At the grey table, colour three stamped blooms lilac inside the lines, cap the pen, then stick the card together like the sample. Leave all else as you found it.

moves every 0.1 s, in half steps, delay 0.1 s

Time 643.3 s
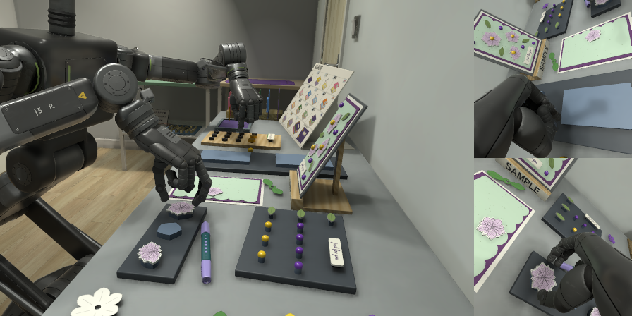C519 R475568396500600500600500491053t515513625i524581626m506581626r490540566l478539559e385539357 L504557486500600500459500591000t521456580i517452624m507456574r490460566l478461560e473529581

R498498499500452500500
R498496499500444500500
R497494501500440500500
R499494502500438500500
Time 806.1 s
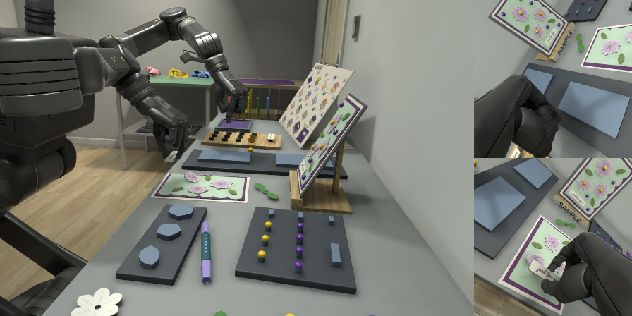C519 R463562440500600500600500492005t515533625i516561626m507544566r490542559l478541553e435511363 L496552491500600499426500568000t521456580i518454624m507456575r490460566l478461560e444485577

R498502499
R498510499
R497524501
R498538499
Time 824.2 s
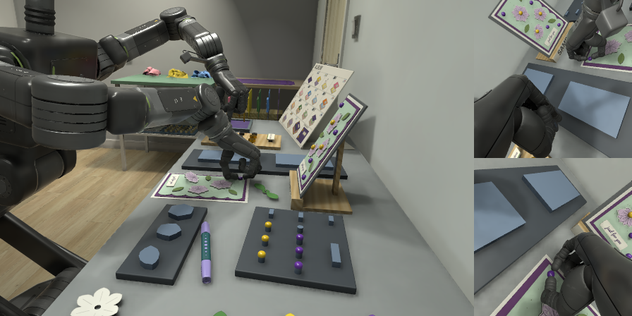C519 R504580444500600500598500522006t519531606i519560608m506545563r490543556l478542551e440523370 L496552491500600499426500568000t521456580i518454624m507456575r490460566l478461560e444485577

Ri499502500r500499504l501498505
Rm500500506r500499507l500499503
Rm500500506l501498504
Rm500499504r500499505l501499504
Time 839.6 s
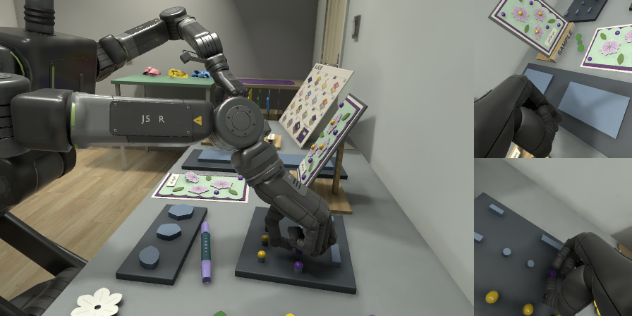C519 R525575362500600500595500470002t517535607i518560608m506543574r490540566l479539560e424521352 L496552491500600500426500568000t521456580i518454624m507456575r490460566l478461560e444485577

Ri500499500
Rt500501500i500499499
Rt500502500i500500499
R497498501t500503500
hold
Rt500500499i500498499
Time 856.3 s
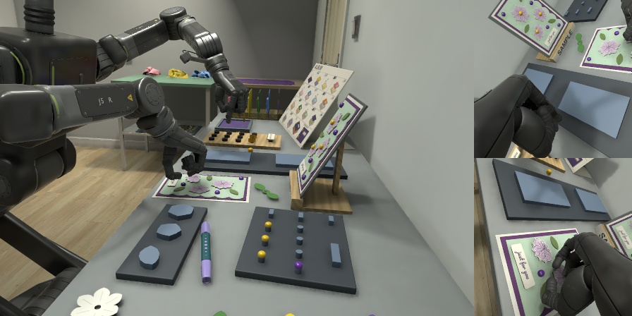C519 R473572430500600500579500562006t517532607i518563608m507543571r490541563l478540556e415520346 L496552491500600499426500568000t521456580i518454624m507456575r490460566l478461560e444485577

R543460430500520500500r500500502l500500502
R553466415500526500500r500500502
R559472407500528500500l500500502e477484488
R561476403500528500500l501500501
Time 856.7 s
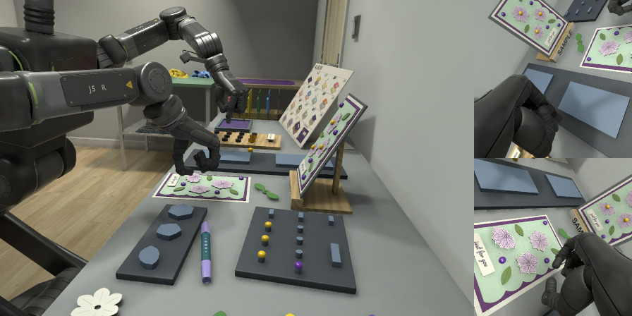C519 R483565413500600500588500548006t517531607i518563608m507543574r490541565l478540558e410517343 L495552491500600499426500568000t521456580i518454624m507456575r490460566l478461560e444485577

R562478402500528500500
R561482403500530500500l501499501
R561486403498530499500
R560490405498528499500
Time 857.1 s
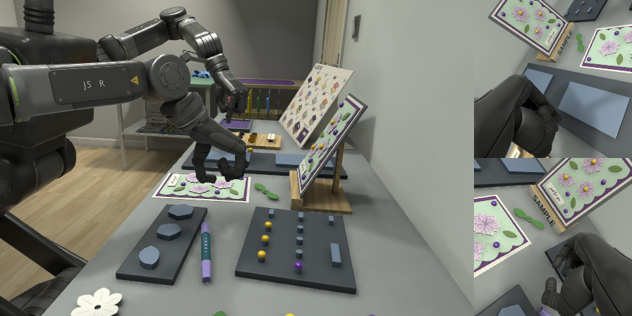C519 R498562391499600500596501527006t517531607i518563608m507543574r490541566l479539560e408516342 L496552491500600500426500568000t521456580i518454624m507456575r490460566l478461560e444485577

R561490403499528497500
R560492405499528497500e516494508
R560496405498530499500e525492513
R559498407498528499500
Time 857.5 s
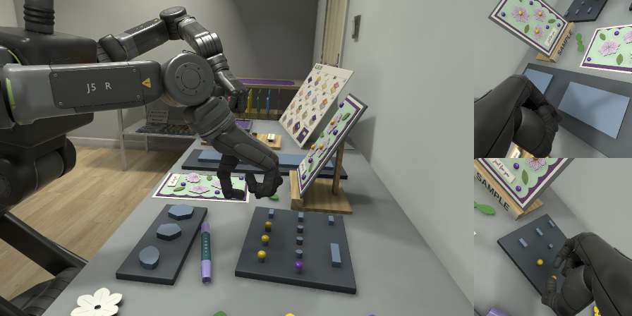C519 R509561373500600500600500509006t517531607i518563608m507543574r490541566l479539560e411515344 L495552491500600500426500568000t521456580i518454624m507456575r490460566l478461560e444485577

R558504410498526499500
R550504420498524499500
R539504437498520499500
R527502457498514499500
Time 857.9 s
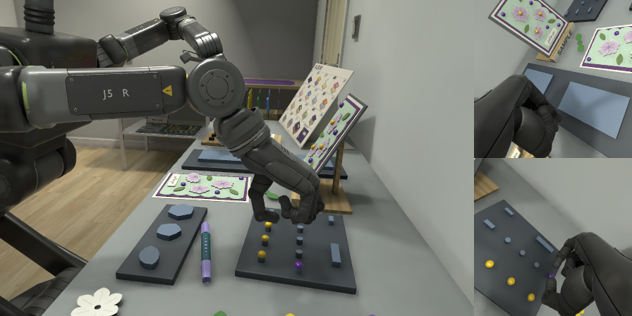C519 R520562357499600500600501492006t517531607i518563608m507543574r490541566l479539560e418516348 L496552491500600500426500568000t521456580i518454624m507456575r490460566l478461560e444485577

R518500473498508499500
R508498488
hold
hold
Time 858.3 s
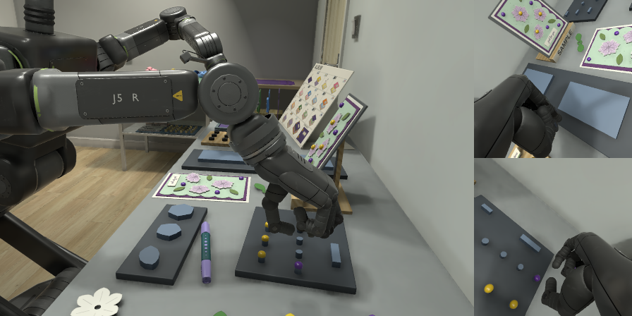C519 R523563353500600500599500489006t517531607i518563608m507543574r490541566l479539560e420517349 L495552491500600500426500568000t521456580i518454624m507456575r490460566l478461560e444485577

hold
hold
hold
R498496504
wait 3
R499504502
R499512502
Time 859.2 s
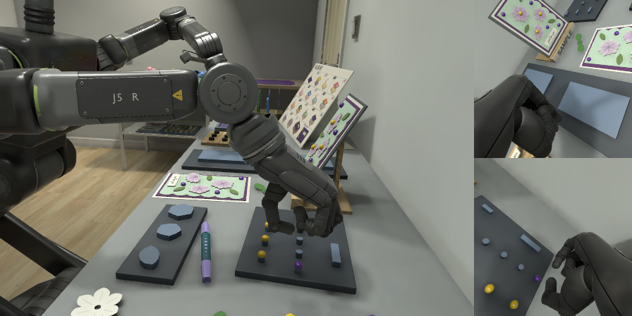C519 R523562353500600500599500489006t517531607i518563608m507543574r490541566l479539560e420517349 L496552491500600500426500568000t521456580i518454624m507456575r490460566l478461560e444485577

R499526502
R499536502
R499540502
R499536502e505510503
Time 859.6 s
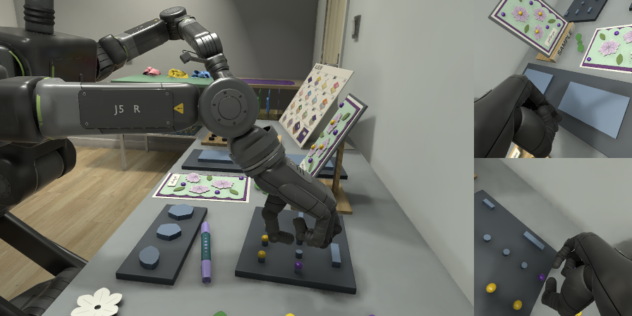C519 R523569353500600500599500489006t517531607i518563608m507543574r490541566l479539560e420520349 L496552491500600500426500568000t521456580i518454624m507456575r490460566l478461560e444485577

R499528502
R499518502
R497510501
R497506501
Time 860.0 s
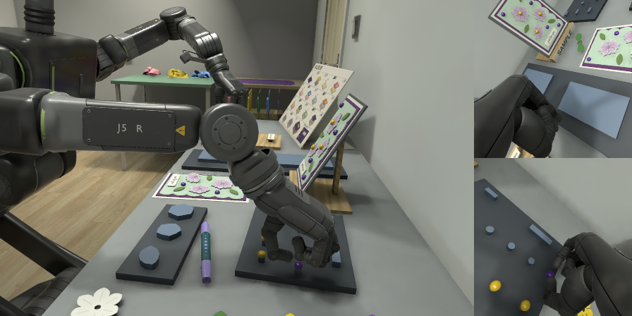C519 R523575353500600500599500489006t517531607i518563608m507543574r490541566l479539560e421521350 L495552491500600500426500568000t521456580i518454624m507456575r490460566l478461560e444485577

hold
R499498502
hold
Rt500505500i500495500
hold
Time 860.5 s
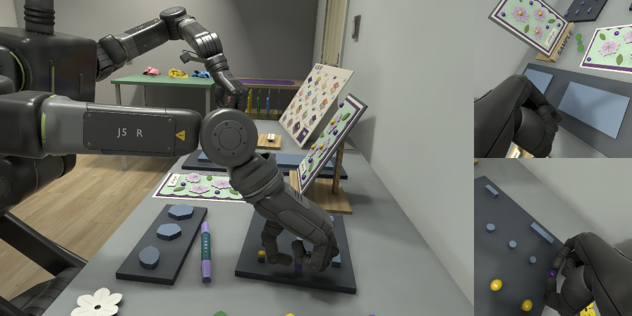C519 R523575353500600500599500489006t517532607i518563608m507543574r490541566l479539560e421521350 L496552491500600500426500568000t521456580i518454624m507456575r490460566l478461560e444485577

Ri500495500
Ri501494500
Ri500499499
Rt500498500i500498499
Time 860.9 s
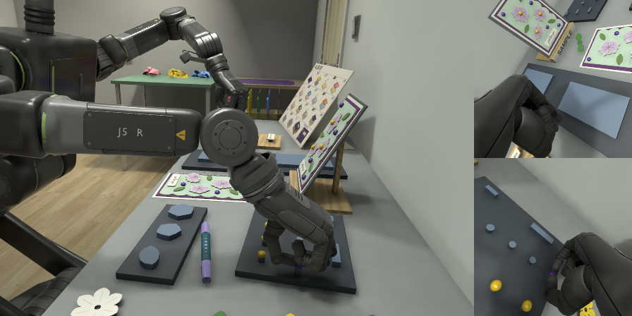C519 R523575353500600500599500489000t517536607i518558609m507543574r490541566l479539560e421521350 L496552491500600500426500568000t521456580i518454624m507456575r490460566l478461560e444485577

Rt501499498i501497497m500500499l500500499
Rt501502497i501495497m500500497r500500497l500500498
Rt501506497i502493497l501500497
Ri501493497m500500497r500500497
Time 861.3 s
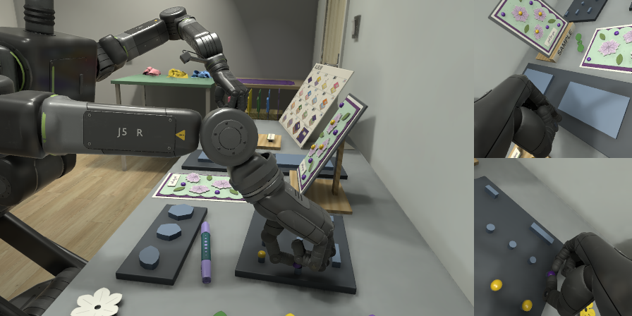C519 R523575353500600500599500489001t518534606i519556607m507543572r490541564l479539558e421521350 L495552491500600500426500568000t521456580i518454624m507456575r490460566l478461560e444485577

Rm500500497r500500497l501501497
Rm500500497
Rm500500497r500500497l500500498
Rm500500497r500501497l500500498
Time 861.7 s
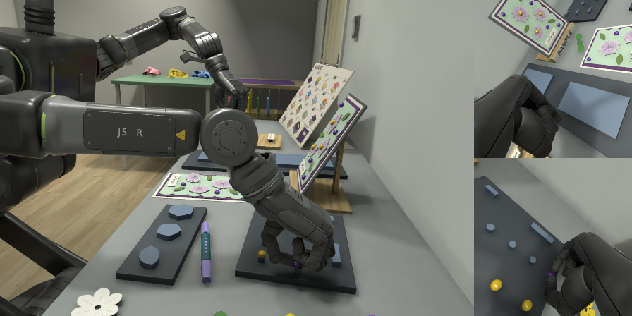C519 R523575353500600500599500489000t518534607i519556608m507543569r490540561l479540555e421521350 L496552491500600500426500568000t521456580i518454624m507456575r490460566l478461560e444485577

hold
Rt500507496m500500497r500501497l500501498
hold
hold
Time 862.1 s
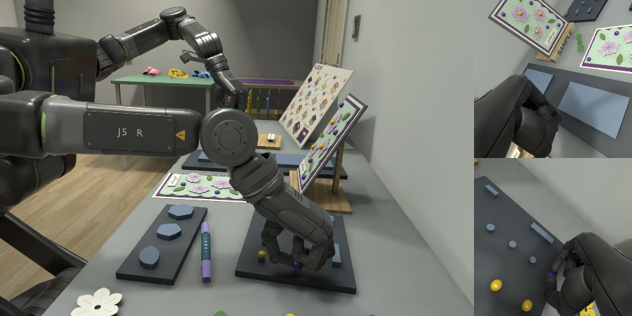C519 R523575353500600500599500489000t518534607i519556608m507543565r490541558l478540553e421521350 L496552491500600500426500568000t521456580i518454624m507456575r490460566l478461560e444485577

Rm500501498r500501498l500501499
Rt501505498i501496498l500501499
Rt500503498i500497498m500501500r500501500
Rm500500502r500500501l501500501
